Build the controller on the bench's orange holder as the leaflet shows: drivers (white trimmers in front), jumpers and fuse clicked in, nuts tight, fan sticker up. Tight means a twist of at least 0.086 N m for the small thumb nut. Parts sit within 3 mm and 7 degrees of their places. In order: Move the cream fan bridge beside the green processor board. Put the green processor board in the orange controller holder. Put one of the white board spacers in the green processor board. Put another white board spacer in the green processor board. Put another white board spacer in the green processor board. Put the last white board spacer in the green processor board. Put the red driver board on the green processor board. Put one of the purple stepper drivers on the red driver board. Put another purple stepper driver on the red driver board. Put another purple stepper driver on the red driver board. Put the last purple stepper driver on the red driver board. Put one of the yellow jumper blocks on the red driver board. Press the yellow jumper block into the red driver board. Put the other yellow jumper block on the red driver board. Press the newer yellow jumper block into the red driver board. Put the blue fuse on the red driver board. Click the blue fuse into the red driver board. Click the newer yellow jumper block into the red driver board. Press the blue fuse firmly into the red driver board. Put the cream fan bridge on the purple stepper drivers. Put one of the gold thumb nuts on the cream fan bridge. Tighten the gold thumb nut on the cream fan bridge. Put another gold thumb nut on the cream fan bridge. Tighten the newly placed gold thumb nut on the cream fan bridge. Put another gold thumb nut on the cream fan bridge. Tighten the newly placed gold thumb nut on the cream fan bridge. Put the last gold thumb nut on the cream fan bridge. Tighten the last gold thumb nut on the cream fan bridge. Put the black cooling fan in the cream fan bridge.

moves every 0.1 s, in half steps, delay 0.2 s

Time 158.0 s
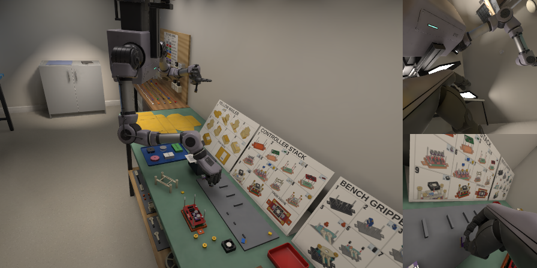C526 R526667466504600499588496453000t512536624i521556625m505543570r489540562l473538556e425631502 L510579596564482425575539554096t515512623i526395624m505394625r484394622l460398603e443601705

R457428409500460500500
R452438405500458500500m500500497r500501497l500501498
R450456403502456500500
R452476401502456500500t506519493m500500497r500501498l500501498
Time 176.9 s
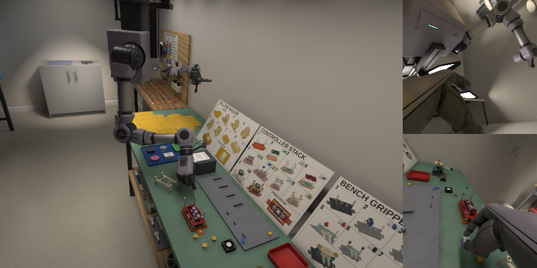C526 R505666457530595497484502401000t512536624i521556626m505543568r489540561l473538555e418633509 L510579596564482425575539554096t515512623i526395624m505394625r484394622l460398603e443601705

R503430471487414524500t504515495i499484494m500500497l500501498
R505446473487414528500t504518494i499483493r500501498l500501498
R505466473490420531500t504520493i498481492m500501498r500501499l500501498
R505484471492424533500t504521492i498479490r500501499
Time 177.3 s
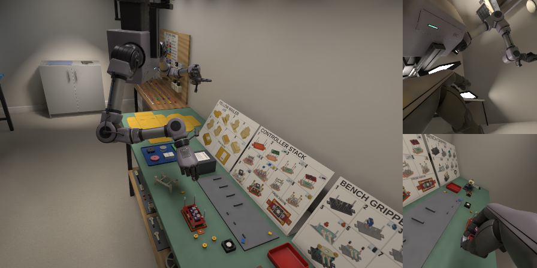C526 R505650452516599503542496409000t514535625i521556626m505543565r488541557l473539553e407624487 L510579596564482425575539554096t515512623i526395624m505394625r484394622l460398603e443601705

R505494471496428531500t505522492i498478490m500501499r500501499l500501499
R505498471501436526500r500501499
R503500471503440522500
R503500471504442518500
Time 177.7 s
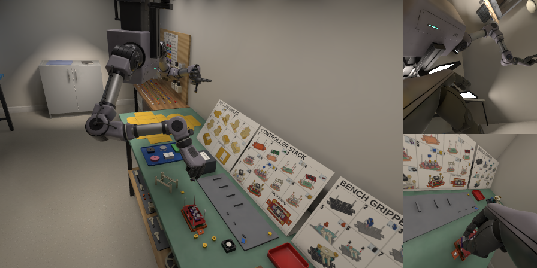C526 R505647446491600500583507445000t513535624i521555626m505545563r488542556l472540551e406609467 L510579596564482425575539554096t515512623i526395624m505394625r484394622l460398603e443601705

R501500472508444513500
R500502470511446509500
R500504470514452502500
R498516470518460496500
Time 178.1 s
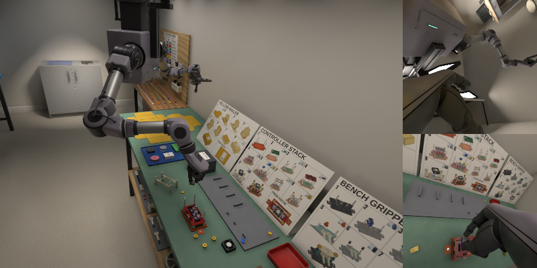C526 R504647440479598498597520485000t513535624i521555626m505545563r488543556l472540551e410598457 L510579596564482425575539554096t515512623i526395624m505394625r484394622l460398603e443601705

R496530470521470489500
R496548470526484485500
R497560472528496484500
R498566480527504487500t507522492
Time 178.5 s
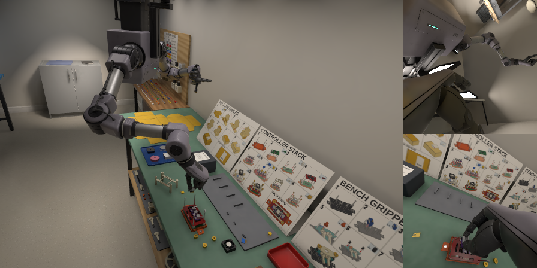C526 R504652433483598506598516515000t513535624i521555626m505545563r488543556l472540551e413593453 L510579596564482425575539554096t515512623i526395624m505394625r484394622l460398603e443601705

R499560488521510489500
R499544494511510495500
R500526496
R500512500500502500500t507519493i499481491
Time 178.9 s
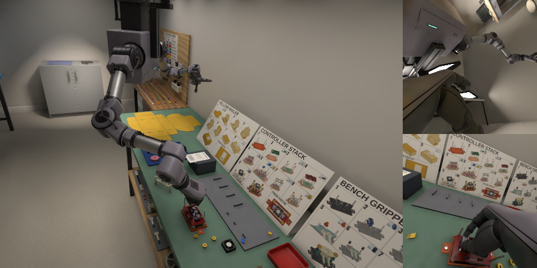C526 R504665430493597524599504513000t514535624i521555626m505545563r488543556l472540551e418598456 L510579596564482425575539554096t515512623i526395624m505394625r484394622l460398603e443601705

Rt506513496i499487495
Rt506511497i499489496
hold
R500500498502500500500t503512496
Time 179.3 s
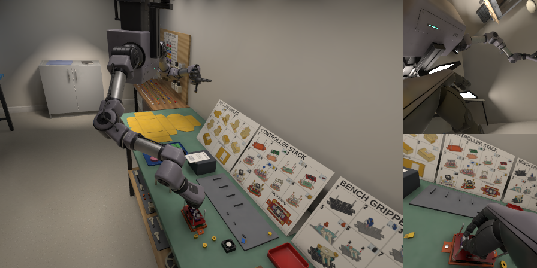C526 R504667430493597525599504511001t515535625i521556626m505545563r488543556l472540551e419600458 L510579596564482425575539554096t515512623i526395624m505394625r484394622l460398603e443601705

R498500496509498493500
R499500494514498486500
R499502494511500489500
R500506498
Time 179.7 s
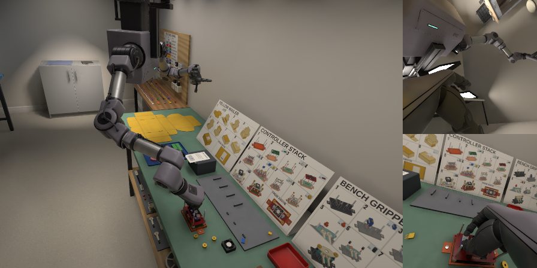C526 R504667430496596529599500512001t516535625i521556627m505545563r488543556l472540551e420599457 L510579596564482425575539554096t515512623i526395624m505394625r484394622l460398603e443601705

R498506498
R496502499
R498502500499500504500t501510497
R500502502495500511500
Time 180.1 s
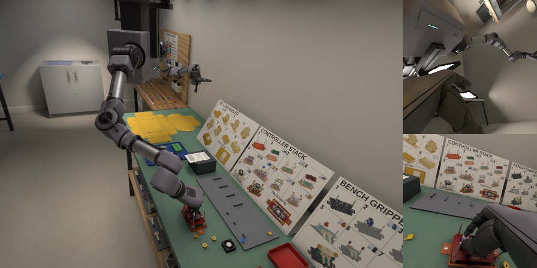C526 R504668429500595532599496512000t517536624i521556626m505545563r488543556l472540551e421599457 L510579596564482425575539554096t515512623i526395624m505394625r484394622l460398603e443601705

R504504503494500515500
R506504503494500515500t502511497i499487495
R502508504495500511500t503513496i499485494
R500510504t503515495i499484493
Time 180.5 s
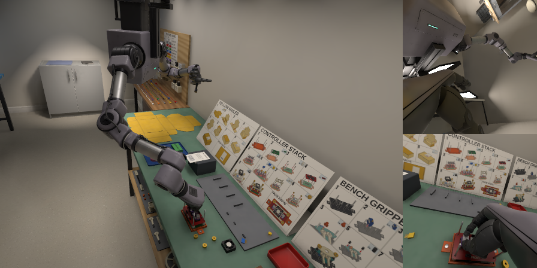C526 R504668429492595529599504512000t515535624i521556627m505545563r488543556l472540551e422600458 L510579596564482425575539554096t515512623i526395624m505394625r484394622l460398603e443601705

Rt503517494i498482492
Rt503519493i498481491
Rt503521493i498479491
Rt504522492i498478490
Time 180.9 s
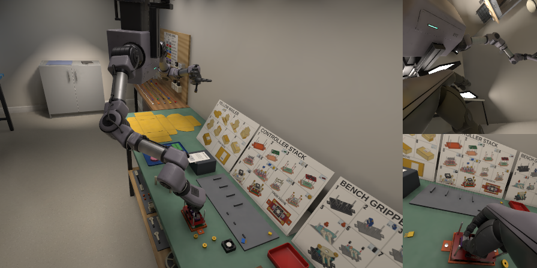C526 R504669429489595528599508512000t515535624i521556626m505545563r488543556l472540551e424601459 L510579596564482425575539554096t515512623i526395624m505394625r484394622l460398603e443601705

hold
Rt505525490i498474487
Rt505526489i498473486
R497508504
R497510504
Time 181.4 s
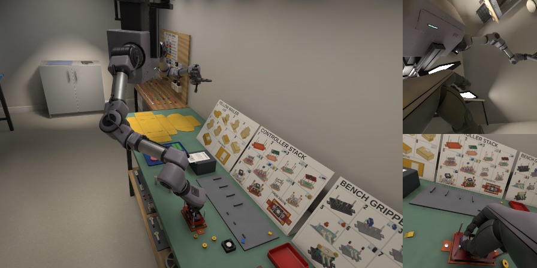C526 R505669429489595528599508512000t515535624i521556626m505545563r488543556l472540551e424601459 L510579596564482425575539554096t515512623i526395624m505394625r484394622l460398603e443601705

R497512504t506526489
R497514506
hold
R495516507
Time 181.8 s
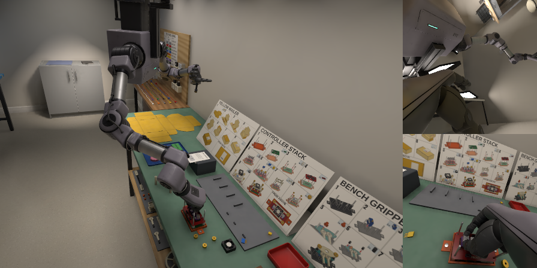C526 R505669429489596528599508512000t514536624i521556626m505545563r488543556l472540551e424601459 L510579596564482425575539554096t515512623i526395624m505394625r484394622l460398603e443601705

R495518507
hold
hold
R493516511
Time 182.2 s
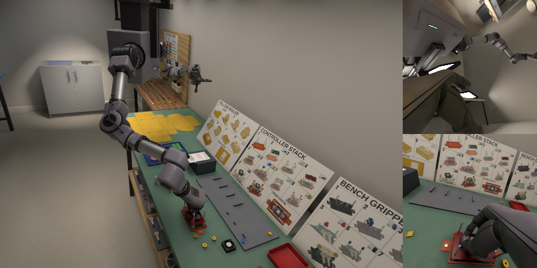C526 R505669429489596528599507512000t515536624i521556626m505545563r488543556l472540551e424602459 L510579596564482425575539554096t515512623i526395624m505394625r484394622l460398603e443601705

R494518513
R495518511
R495518509
hold
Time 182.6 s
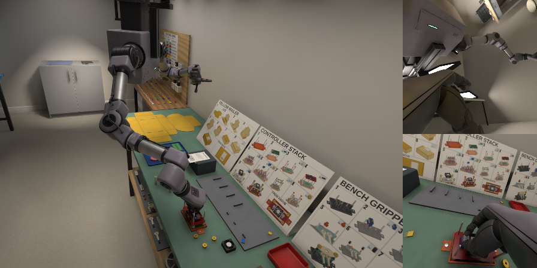C526 R505669429489596527599508512000t514536624i521556626m505545563r488543556l472540551e424602459 L510579596564482425575539554096t515512623i526395624m505394625r484394622l460398603e443601705

R493518511
hold
Rt504526490
hold
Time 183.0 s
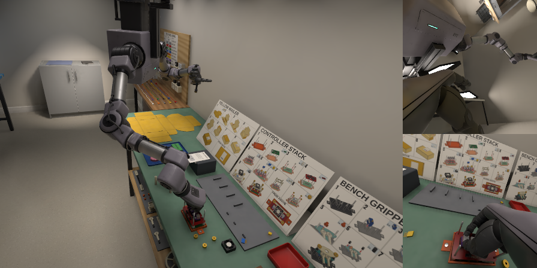C526 R505669429489596527599508512000t514536624i521556626m505545563r488543556l472540551e424602459 L510579596564482425575539554096t515512623i526395624m505394625r484394622l460398603e443601705

hold
R493518511500504500500t504528488i497471484
R494518513500506500500
R496520513502496500500
R495520511502486500500
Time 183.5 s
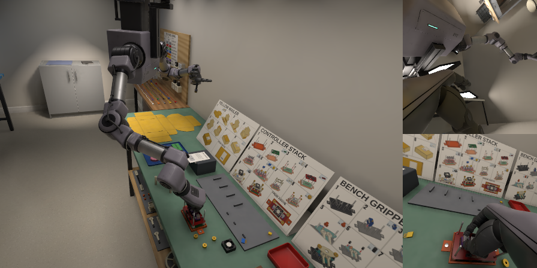C526 R505669429490596527599508510000t513536624i521555626m505545563r488543556l472540551e423602459 L510579596564482425575539554096t515512623i526395624m505394625r484394622l460398603e443601705

R495520511502492500500
R493520511502502500500
hold
R497514506500502500500
